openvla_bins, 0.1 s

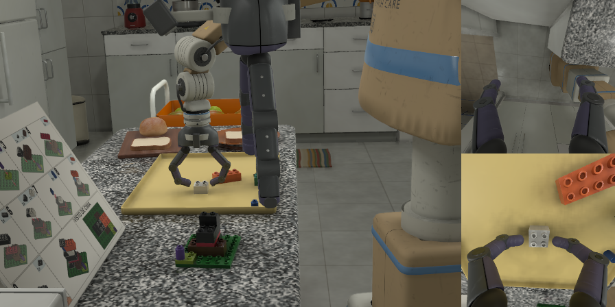R -69 76 1476, 4 97 26, 100 -2 -7, 43, tips 0 -30 130, 0 29 130. L 24 7 542, 4 96 26, -6 -26 96, 126, tips 0 75 146, 0 -74 147. Base. Camera 473, -4 -96 -26

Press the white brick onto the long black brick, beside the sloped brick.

128 129 128 128 128 128 87 128 128 128 128 128 128 128 128 128 128 128 128 255 128 128 128 128 128 128 128 128 128
